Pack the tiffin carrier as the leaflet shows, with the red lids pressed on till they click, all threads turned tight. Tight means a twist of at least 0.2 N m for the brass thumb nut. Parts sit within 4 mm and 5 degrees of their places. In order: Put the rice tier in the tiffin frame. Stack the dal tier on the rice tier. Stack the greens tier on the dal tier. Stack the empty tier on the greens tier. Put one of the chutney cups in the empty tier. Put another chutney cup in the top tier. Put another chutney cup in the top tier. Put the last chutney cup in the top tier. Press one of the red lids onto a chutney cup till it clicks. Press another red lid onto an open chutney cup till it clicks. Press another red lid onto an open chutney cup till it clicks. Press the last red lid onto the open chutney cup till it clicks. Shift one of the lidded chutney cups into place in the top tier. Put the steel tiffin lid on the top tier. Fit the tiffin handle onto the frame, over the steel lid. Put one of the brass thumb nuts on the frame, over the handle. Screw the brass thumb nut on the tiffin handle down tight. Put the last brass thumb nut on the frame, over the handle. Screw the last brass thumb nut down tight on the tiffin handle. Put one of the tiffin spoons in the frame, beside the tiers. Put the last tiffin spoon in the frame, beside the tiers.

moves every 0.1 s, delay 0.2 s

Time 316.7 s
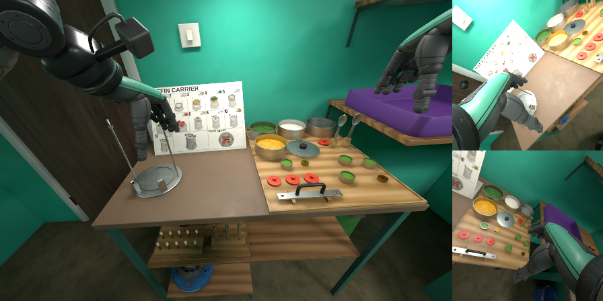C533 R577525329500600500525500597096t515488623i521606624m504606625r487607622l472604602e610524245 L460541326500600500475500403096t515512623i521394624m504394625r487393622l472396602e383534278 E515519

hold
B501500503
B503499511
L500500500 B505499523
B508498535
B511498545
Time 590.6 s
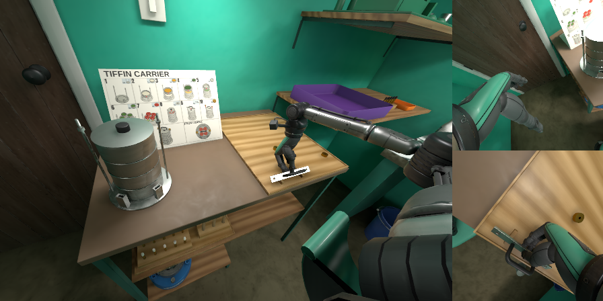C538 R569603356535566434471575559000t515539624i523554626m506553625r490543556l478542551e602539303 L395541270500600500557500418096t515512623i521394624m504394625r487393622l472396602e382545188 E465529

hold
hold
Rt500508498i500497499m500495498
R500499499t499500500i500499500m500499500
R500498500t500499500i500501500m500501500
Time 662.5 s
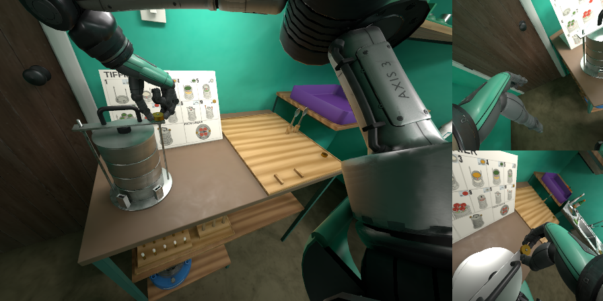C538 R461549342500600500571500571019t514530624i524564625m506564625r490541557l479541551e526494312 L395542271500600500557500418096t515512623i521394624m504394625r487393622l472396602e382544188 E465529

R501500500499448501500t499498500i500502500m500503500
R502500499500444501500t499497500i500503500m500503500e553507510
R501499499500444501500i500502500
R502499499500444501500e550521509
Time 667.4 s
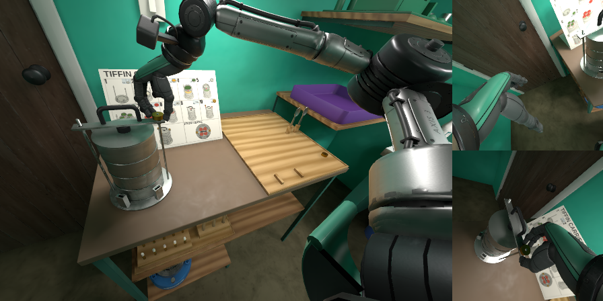C538 R461549342500600500403500525029t515525624i524569625m506569626r490540564l479540557e567514322 L395541270500600500557500418096t515512623i521394624m504394625r487393622l472396602e382544188 E465529

hold
Rl501499501
Rm500498499
Rt500504500i500495500m500494499
R501499499500502500500
R501499499500505500500t500504500i500495500
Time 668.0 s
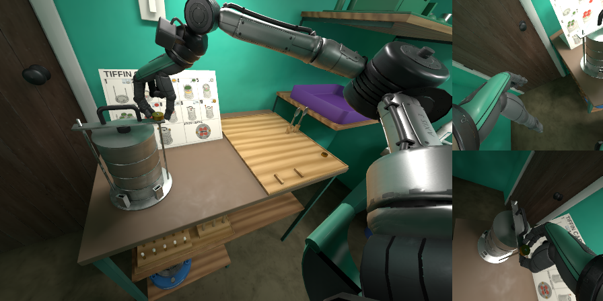C538 R461549342499600500402499522029t515525624i524569625m506569626r490540566l479539560e567514322 L395541270500600500557500418096t515512623i521394624m504394625r487393622l472396602e382544188 E465529

R500500499500508499500t500504500i500499500m500501500
R500500499500521499500
R500500499500539499500t501506499i499496499m500496499r500500499l500500499
R500500499500550499500t502515495i499490497m500490496r500500497l500500498
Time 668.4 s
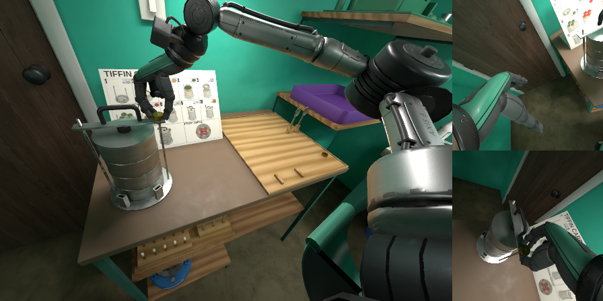C538 R462549342500600500404500528022t515528624i524565626m506565625r490540566l479539560e567513322 L395541270500600500557500418096t515512623i521394624m504394625r487393622l472396602e382544188 E465529

R499500500500555499500t503524491i498485495m500484494l500500497
R499500500501556499500t503524491i498485495r500500497l501500497e463472494
R499500500501556499500t503524491m499484494r500500497
R500500500500557499500t503525490l501501497e450478491
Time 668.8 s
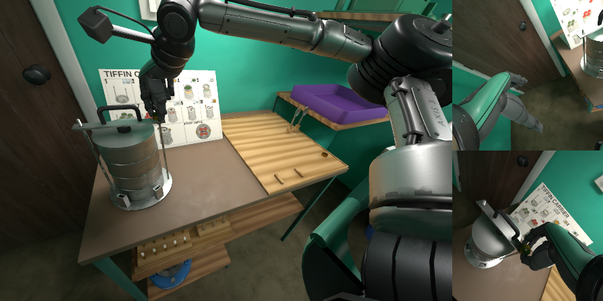C538 R461549342500600499443501582018t515531624i524563625m506565625r490540564l479539558e562505320 L395541270500600500557500418096t515512623i521394624m504394625r487393622l472396602e382544188 E465529

R500500500500557499500r500500497
R499500500500556499500l500500498e448491489
R499500500500555499500r500500497l500500498e449495487
R500500500501543499500e461495486
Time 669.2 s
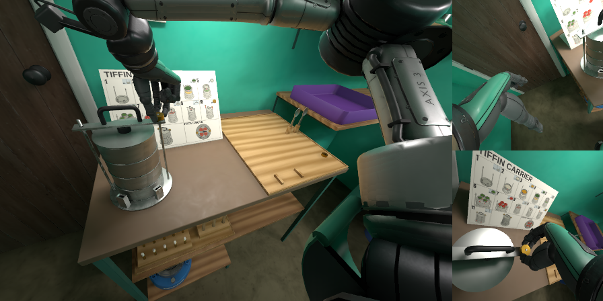C538 R461549342500600499522501597017t515531624i524562625m506564625r491540561l480540555e541496317 L395542271500600500557500418096t515512623i521394624m504394625r487393622l472396602e382544188 E465529

R500500500501521500500
Rt502522492i497489496m500487494r499501498l500501499
R500500500500500500500t502518494i498491497m500488495l500501499
Rt502517494m500489495l500501499
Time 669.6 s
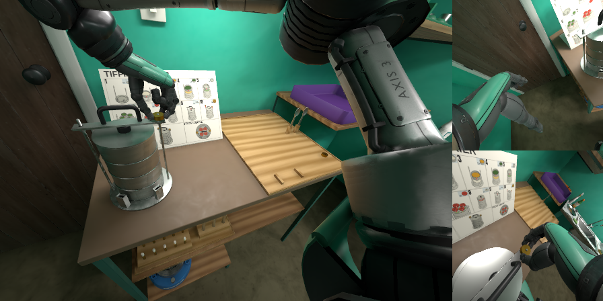C538 R461549342500600500574500568017t515531624i524562625m506564625r491540558l479540553e526494312 L395541270500600500557500418096t515512623i521394624m504394625r487393622l472396602e382544188 E465529

Rm500489496r500501499l500501499
R500500499500497500500t501509498i499496499m500494498
R500500499499492500500t500501500i499500500m500499500r500500501l500500501
R500500500499478501500t500499500i500501500m500501500r500499501l500499501
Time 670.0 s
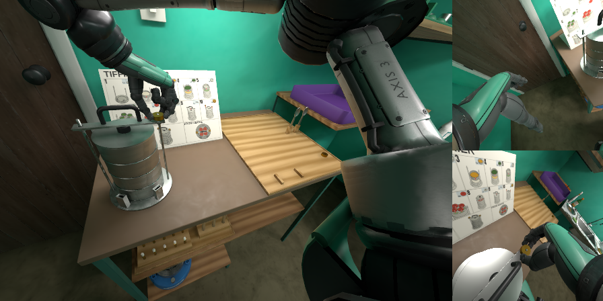C538 R461549342500600500574500568017t515531624i524562625m506564625r490541557l479541552e525494312 L395541270500600500557500418096t515512623i521394624m504394625r487393622l472396602e382544188 E465529

R501500500500460501500t499499500i500501500m500502500e535495505
R502500499500449501500t499498500i500502500m500502500
R502500499500445501500t499498500i500502500m500503500e552505509
R502499499500444501500t499497500i500503500m500503500
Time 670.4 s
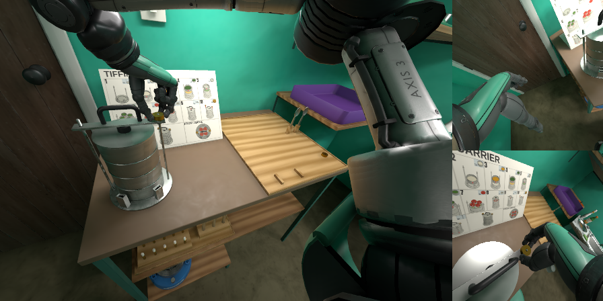C538 R461549342500600500547500588021t516529624i524564625m506566626r490541558l478540552e534493313 L395541270500600500557500418096t515512623i521394624m504394625r487393622l472396602e382544188 E465529

R502499499500444501500t500497500
R501500500500444501500r500500502l501499503e546527509
R501499501500444501500r500501504l501499504
R501499500499445501500r500501505l500499503
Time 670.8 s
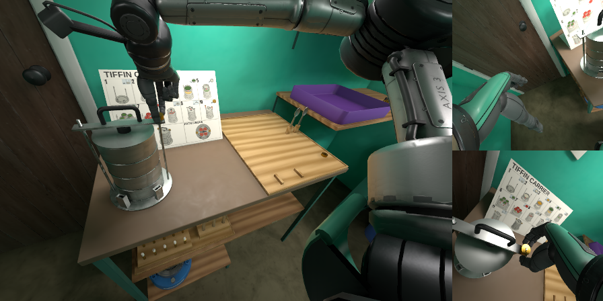C538 R461549342501600500458501591028t515526624i524568625m506569626r490540558l478540552e560501318 L395541271500600500557500418096t515512623i521394624m504394625r487393622l472396602e382544188 E465529

R501499501499447502500r500500504l500500502e517526507
R501499502500457502500r500500503l500500502
R500499501500477502500
R500500500499493501500m500499500r500500502
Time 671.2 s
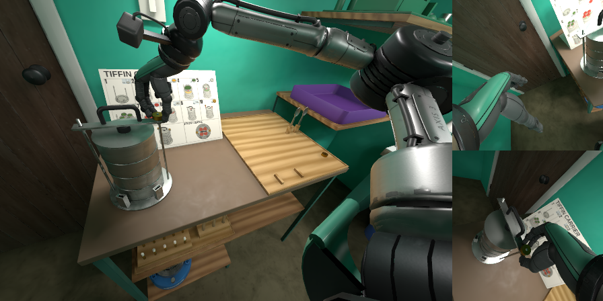C538 R461549342500600500406500534029t515525624i524568625m506569626r490541563l478539556e567512321 L395541270500600500557500418096t515512623i521394624m504394625r487393622l472396602e382544188 E465529

Rl500500502
hold
Rr500499501
Rt500501500i500498500m500498500l501500501
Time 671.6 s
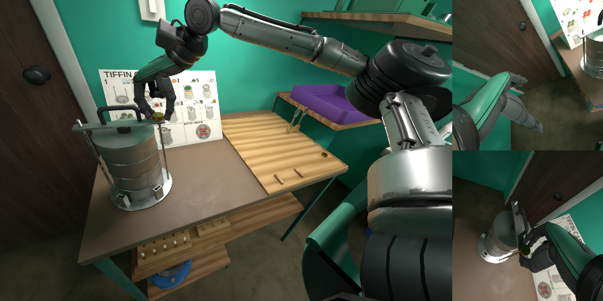C538 R462549342499600500402499522028t515525624i524568625m506569626r490541565l478539558e568513322 L395542271500600500557500418096t515512623i521394624m504394625r487393622l472396602e382544188 E465529

R500500500t500504500i500495500m500494500
R500500500500502500500i500495500
R500500500500506499500t500504501i500497500m500499500
R501500500500510499500t500503500i499500499m500501499
R501500500500525499500t500499500i499498500m500498499
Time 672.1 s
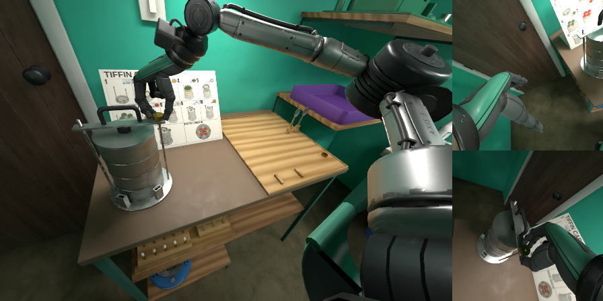C538 R461549342499600500403499524022t515528624i524565626m506565626r490540566l479539560e568513322 L395542271500600500557500418096t515512623i521394624m504394625r487393622l472396602e382544188 E465529

R500501500500542499500t501508498i499493499m500492498r500500499l500500499
R499500499500551499500t502518494i498487497m500488496r500500497l500500497
R499500499500555499500t503528490i498484495m499484494
R500500499501556499500i498486495r500500497e462471492
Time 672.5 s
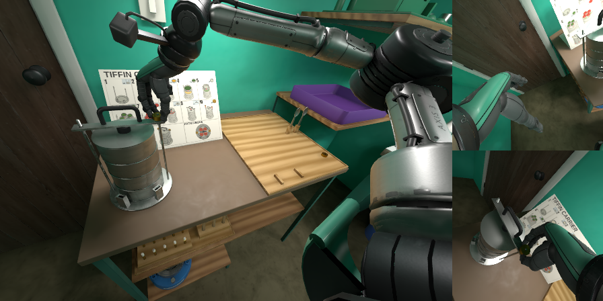C538 R461549342500600499430501571019t515530624i524564626m506564626r490540565l479539559e564506320 L395541271500600500557500418096t515512623i521394624m504394625r487393622l472396602e382544188 E465529

R500500500501556499500t504527490i498486495r500500497l501501497
R500500500500557499500r500500497e448479490
R499500500500557499500t503527489r500500497
R499500501500556499500r500500497l500500498e446493489
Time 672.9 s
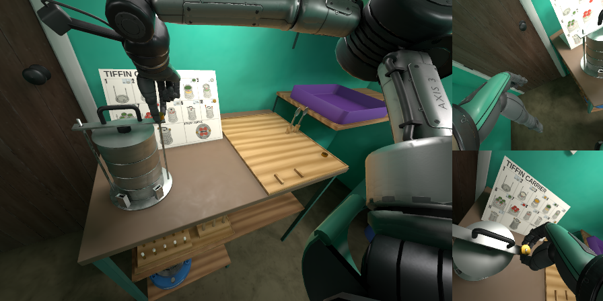C538 R461549342499600500495500600017t515530624i524562625m506563625r490540562l479540556e552498318 L395541270500600500557500418096t515512623i521394624m504394625r487393622l472396602e382544188 E465529

R499500501500555499500
R499500500500539499500r500501498l500500498
R500500500500517499500
Rt505527490m500484493r499501498l500501498
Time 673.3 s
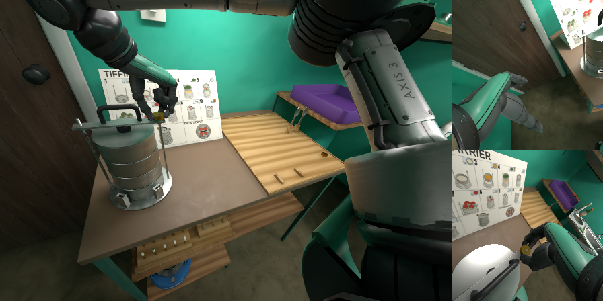C538 R461549342500600500569500573017t514531624i524562625m506564626r491540559l479540553e530494313 L395541270500600500557500418096t515512623i521394624m504394625r487393622l472396602e382544188 E465529

Rt505526490m500485493r499501499
Rt503518494i498492497m500489495
R500500500500495500500t501508498i499496499m500495498
R500500500500490500500t499500500i500501500m499500500r501500501l500499501
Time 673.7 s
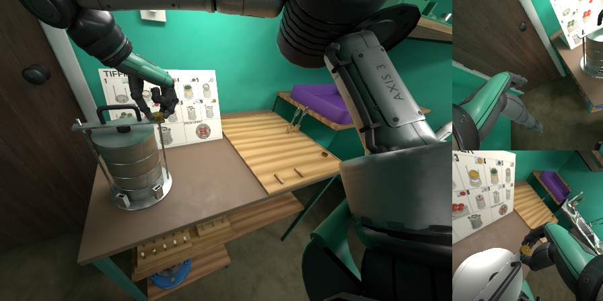C538 R461549342500600500574500567017t514530624i524562625m506563626r490541557l478541551e525495313 L395541270500600500557500418096t515512623i521394624m504394625r487393622l472396602e382544188 E465529

R500500500500475501500t500499500m499501500e521495503
R501500500500457501500t500499500i500501500m500502500
R502500499500447501500t500499500i500502500m500502500e549500508
R502500499499444501500t499497500i500503500m500504500
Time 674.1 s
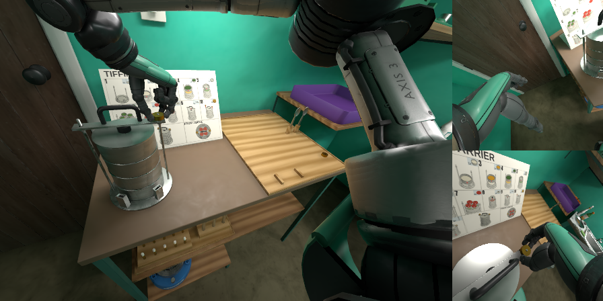C538 R461549342500600500544500590022t514528624i524564626m505565626r491541558l478540552e535494315 L395541271500600500557500418096t515512623i521394624m504394625r487393622l472396602e382544188 E465529

R501499499499444501500t500496500i500505500m500504500r500499503l501499502e553516510
R501499500500444501500t501497500i500503500r500498503l501499505
R501499499500444501500t501499500m501501500r499499505e543525507
R502500500500445501500r499500504
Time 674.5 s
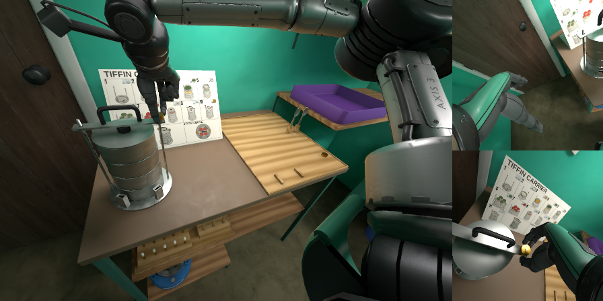C538 R461549342501600500463501593030t514524624i524569626m506569626r491540560l479539554e556501319 L395541271500600500557500418096t515512623i521394624m504394625r487393622l472396602e382544188 E465529

R501499501499446502500r499501503l500500502
R501499502499448502500r500501503l500500502
R500499502500460502500r500500502
R500499501500481501500r500500502l500500502
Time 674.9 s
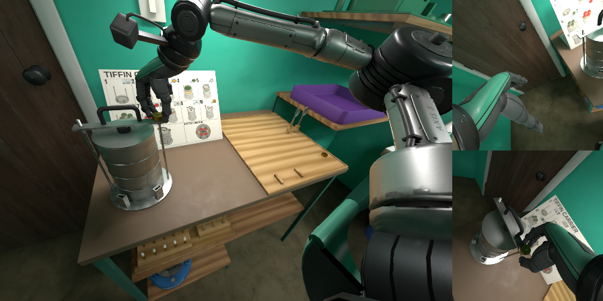C538 R461549342501600500411501547030t515524624i524569626m506569626r490540564l479539558e566509321 L395541270500600500557500418096t515512623i521394624m504394625r487393622l472396602e382544188 E465529

R500500500499495500500l500500501
R500500499
hold
Rt500505500i500494500m500494500
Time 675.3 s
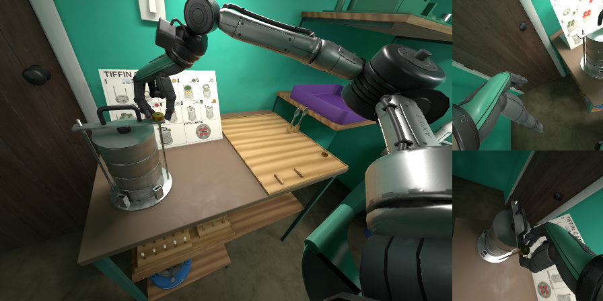C538 R462549342500600500402500521030t515524624i524569626m506569626r490540566l478539560e567515323 L395541271500600500557500418096t515512623i521394624m504394625r487393622l472396602e382544188 E465529

R500500500500502500500
R500500499500505500500t500505500i499494500m500494500
R500500499500508500500t500504500i499499499m500499499
R501500499500520500500t500501500i499498500m500497499
R501500499500537499500t502511497i499493498m500492497r500500499l500500499
